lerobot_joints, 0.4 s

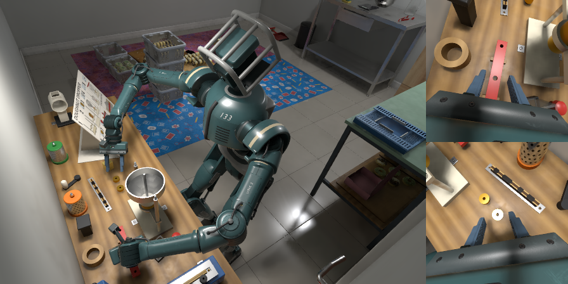R joints 78 60 -97 103 -89 46 -21, 490 -211 847, 25 44 -86, 86 -50 0, 50. L joints 74 33 -89 58 -63 66 -77, 575 149 833, -3 -57 -82, -100 4 1, 48. Torso joints 373. Base. Camera 630 653 1790, -45 -58 -68, -83 55 8
{"right_j1.pos": 78.3, "right_j2.pos": 60.2, "right_j3.pos": -97.3, "right_j4.pos": 102.5, "right_j5.pos": -88.7, "right_j6.pos": 45.7, "right_j7.pos": -21.4, "right_grip.pos": 46, "left_j1.pos": 74.5, "left_j2.pos": 32.6, "left_j3.pos": -89.0, "left_j4.pos": 58.4, "left_j5.pos": -62.7, "left_j6.pos": 66.2, "left_j7.pos": -77.1, "left_grip.pos": 44, "t1.pos": 372.9, "forward.pos": 0.0, "left.pos": 0.0, "turn_left.pos": 0.0}

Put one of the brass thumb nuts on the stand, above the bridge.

{"right_j1.pos": 74.0, "right_j2.pos": 55.9, "right_j3.pos": -98.4, "right_j4.pos": 98.2, "right_j5.pos": -91.5, "right_j6.pos": 41.2, "right_j7.pos": -21.1, "right_grip.pos": 46, "left_j1.pos": 71.3, "left_j2.pos": 30.1, "left_j3.pos": -88.7, "left_j4.pos": 53.9, "left_j5.pos": -62.8, "left_j6.pos": 64.9, "left_j7.pos": -81.0, "left_grip.pos": 44, "t1.pos": 373.0, "forward.pos": 0.0, "left.pos": 0.0, "turn_left.pos": 0.0}
